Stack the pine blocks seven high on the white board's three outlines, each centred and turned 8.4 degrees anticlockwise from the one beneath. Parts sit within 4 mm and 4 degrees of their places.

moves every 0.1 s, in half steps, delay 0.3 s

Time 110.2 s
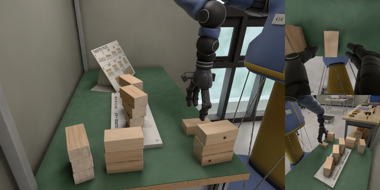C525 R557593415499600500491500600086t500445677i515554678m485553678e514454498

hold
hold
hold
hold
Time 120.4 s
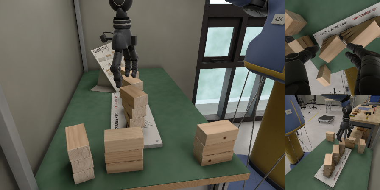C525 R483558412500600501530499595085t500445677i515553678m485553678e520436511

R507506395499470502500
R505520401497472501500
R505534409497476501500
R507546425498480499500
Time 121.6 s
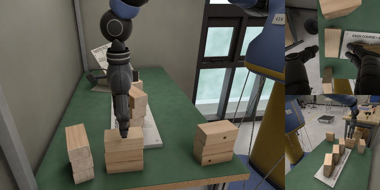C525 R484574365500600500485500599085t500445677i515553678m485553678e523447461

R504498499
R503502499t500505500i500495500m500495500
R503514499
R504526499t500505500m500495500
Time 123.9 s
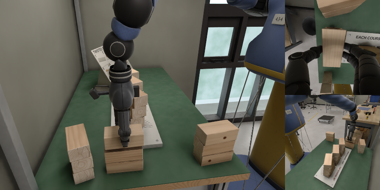C525 R485584366500600500486500599055t500462677i515539678m485539678e521454460

R508420561503538499500
R510432562503540499500
R510446562503540499500
R510458564503540499500
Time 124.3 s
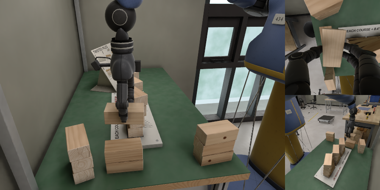C525 R486567375499600499504501600055t500462677i515539678m485539678e521443473

R510468564501540498500
R510478564501540498500e495496563
R510482564503540499500e498494560
R510484562502538501500e505482552
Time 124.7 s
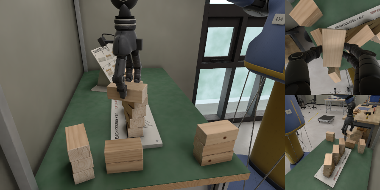C525 R487556386500600500529500596055t500462677i515539678m485539678e520437488

R510486555502534501500e509476545
R509490551501530498500e505488539
R507502538501524498500
R504510528500518500500
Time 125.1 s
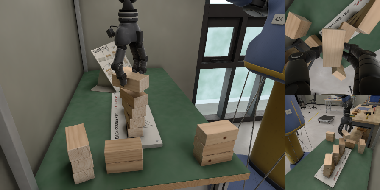C525 R489552400500600500556500583055t500462677i515539678m485539678e520435502

R504514516502512501500
R504510508
R506504502
R504498501500500500500
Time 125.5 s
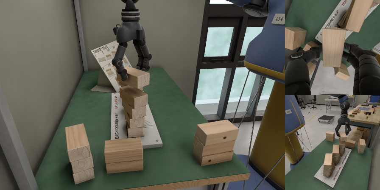C525 R490552411500600500573500569055t500462677i515539678m485539678e521434510

hold
R503496499
R503500497
R503510497500502500500
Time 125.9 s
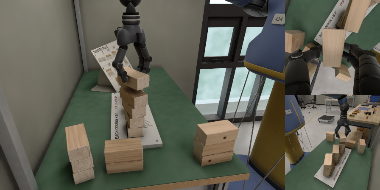C525 R490554412500600501574500567055t500462677i515539678m485539678e521435511

R501520498500504500500
R501526498
R503526499
R504516499
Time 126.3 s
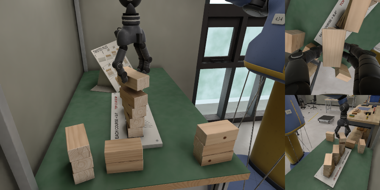C525 R490555412500600500575500567055t500462677i515539678m485539678e520436511

R504506499
hold
R503498499
hold
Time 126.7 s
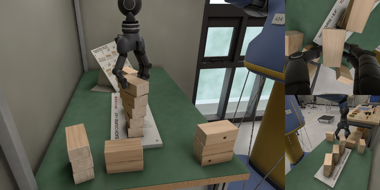C525 R490561412500600500575499566055t500462677i515539678m485539678e519439510

hold
Rt500509498i500492499m500492499
Rt500502500i500498500m500498500
R503496499t500499500i500501500m500501500
Rt500498500i500502500m500502500
Rt500497500i500503500m500503500
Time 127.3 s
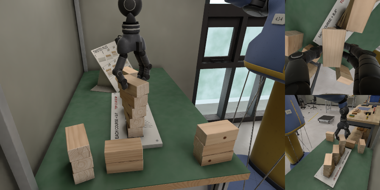C525 R490561412500600500575500566055t500462677i515539678m485539678e519439510

Rt500494500i500505500m500505500
Rt500486500i500513500m500513500
Ri500511500m500511500
R503488499
R503470499
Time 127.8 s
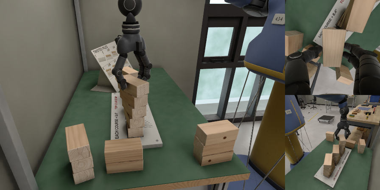C525 R490561412500600500575500566066t500455677i515544678m485544678e519439510

R502452492500496500500e509474497
R501438482499490502500e515464486
R498440466500480500500
R496454453500470500500
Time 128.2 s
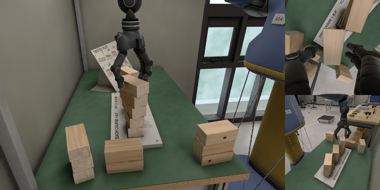C525 R490559412500600500575499566085t500445677i515553678m485553678e519438511

R493470441500466500500
R494484437500464500500
R495492436500462500500
R494496437499462502500
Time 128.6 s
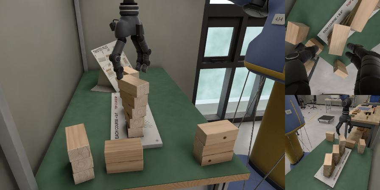C525 R489547404500600500563500578086t500445677i515553678m485554678e522431505

R496498440499462502500
R496502440499462502500
R494508437500462500500e509504430
R494520437500462500500e510510428
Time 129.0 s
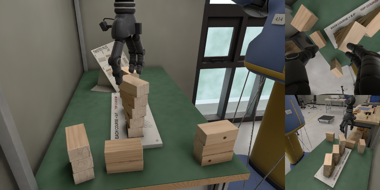C525 R487546391500600500539500592086t500445677i515553678m485554678e524429491

R496536440499464502500e504524432
R498558445497468501500e498540439
R498578453497472501500
R497592461497476501500
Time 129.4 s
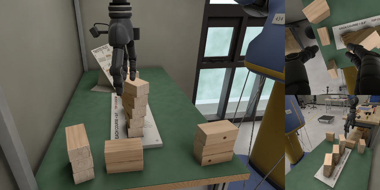C525 R485549378500600501512499599086t500445677i515553678m485554678e526429476

R500594473499482502500
R500590479499488502500
R501580484499492502500
R503566490499494502500
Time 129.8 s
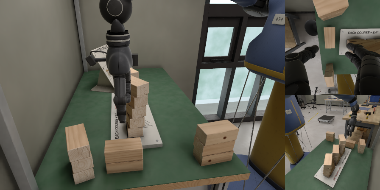C525 R484564369501600500493500600086t500445677i515553678m485554678e526438464

R504548495
R503530497
R503518499
hold
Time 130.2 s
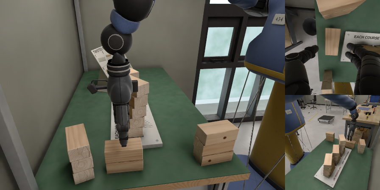C525 R484583366500600501486499599086t500445677i515553678m485554678e524449458

hold
hold
R502510501498500499500t500505500i500495500m500495500
R503524499
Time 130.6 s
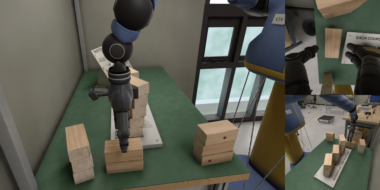C525 R484587365500600500486500599086t500445677i515553678m485554678e523452457

R503536499t500505500m500495500
R503538499t500505500i500495500m500495500
R503536499t500505500i500495500m500495500
R502530501t500505500i500495500m500495500
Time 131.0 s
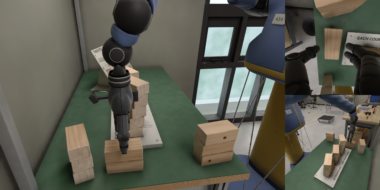C525 R484590365500600500486500599078t500449677i515550678m485550678e522454458

R502522501t500505500i500495500m500495500
R502514501t500505500i500495500m500495500e494528498
R503506499t500505500i500495500m500495500e494528500
R503502499t500505500i500494500m500495500e494528500
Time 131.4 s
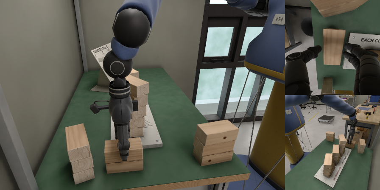C525 R484598365500600500486500599067t500455677i515544678m485544678e521459457

Rt500501500i500494500m500495500
R503500499t500503499i500497499m500497499
Rt500509498i500494499m500494499
Rt500515497i500491498m500491498
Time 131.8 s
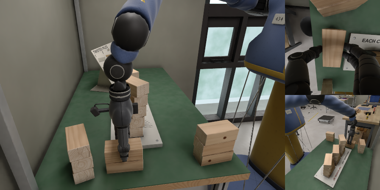C525 R484599365500600500486501599057t500460677i515539679m485540678e520463458

R503496499t500515497i500489498m500490498
R504478501t500515497i500488498m500488498
R503454503
R502430507502504501500
R503412511502506501500
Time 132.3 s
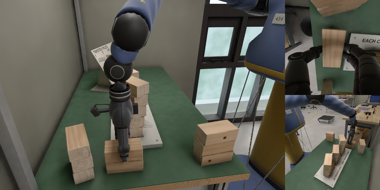C525 R484600365500600500486500599055t500461677i515539678m485539678e520464458

R500398519500508500500
R501390525500508500500
R503388530501510498500
R503390532501512498500
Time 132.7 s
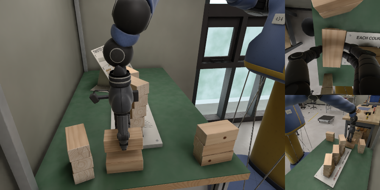C525 R484589366500600500487500599055t500461677i515539678m485538678e521456461

R503394539503514499500
R502402547503516499500e512444541
R502412555501520498500
R502426568501524498500
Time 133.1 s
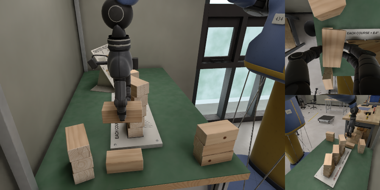C525 R484564373500600499495501600055t500461677i515539678m485538678e522442471

R504448583503530499500
R504470595503534499500
R504486604502536501500
R504492610500538500500e496502601
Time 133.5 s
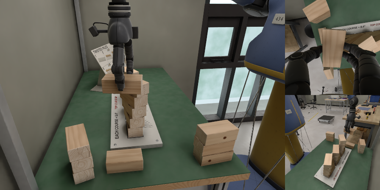C525 R484546385500600499509501600055t500461677i515539678m485538678e524431484

R505494612501540498500
R506494611503540499500
R504494608503538499500e511496591
R505496606503538499500e522480586
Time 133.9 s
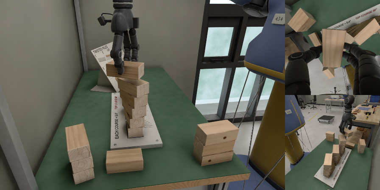C525 R484542407499600499535501594055t500461677i515539678m485538678e523429507

R505496600501536498500e521488582
R505500585500530500500
R502510561502522501500
R503516539503514499500
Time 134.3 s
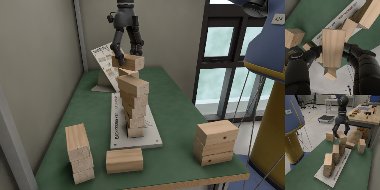C525 R485542430500600500561500580055t500461677i515539678m485538678e526427528

R503518518503508499500
R503512509
R503504503
R504498501
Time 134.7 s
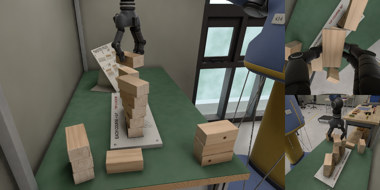C525 R485544445500600499573500568055t500461677i515539678m485538678e528429541

hold
hold
R503512499
R503528499
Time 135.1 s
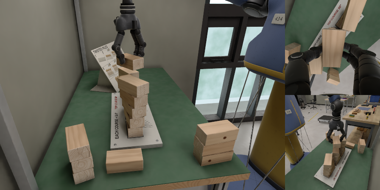C525 R485547446500600500575500567055t500461677i515539678m485538678e528430542

R503544499
R503550499e487530496
R504546499e489526496
R504532499e490522499
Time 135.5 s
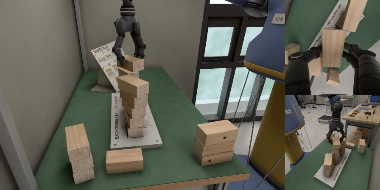C525 R486549446500600500575500567055t500461677i515539678m485538678e527432542

R504520499e492518500
R503510499e496512501
hold
hold
